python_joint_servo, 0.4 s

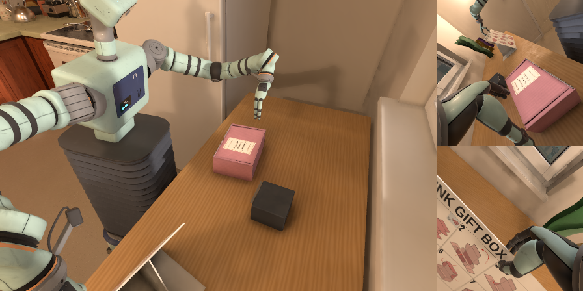R joints 120 110 -117 76 127 -79 28, 432 -628 1037, -25 9 -97, 91 -33 -26, 20, tips 13 24 104, 18 56 105, 3 57 105. L joints 59 44 -18 80 126 -116 -14, 557 200 955, 2 0 -100, -4 100 -1, 81, tips 13 10 103, 18 -89 104, 4 -89 106. Torso joints 213. Base. Camera 676 -692 1497, -24 73 -63, 95 30 -2
right.servo_j([2.100, 1.916, -2.035, 1.318, 2.225, -1.386, 0.490])
right.gripper.move(0.020)
right.move_thumb(0.013, 0.024, 0.104)
right.move_index(0.018, 0.056, 0.105)
right.move_middle(0.003, 0.057, 0.105)
left.servo_j([1.038, 0.765, -0.320, 1.405, 2.205, -2.027, -0.253])
left.gripper.move(0.081)
left.move_thumb(0.013, 0.010, 0.103)
left.move_index(0.018, -0.089, 0.104)
left.move_middle(0.004, -0.089, 0.106)
torso.move(0.213)
base.move(0.000, 0.000, 0.000)

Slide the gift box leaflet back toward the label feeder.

right.servo_j([2.097, 1.918, -2.036, 1.323, 2.224, -1.379, 0.490])
right.gripper.move(0.018)
right.move_thumb(0.013, 0.026, 0.104)
right.move_index(0.018, 0.053, 0.105)
right.move_middle(0.003, 0.054, 0.105)
left.move_index(0.018, -0.089, 0.105)
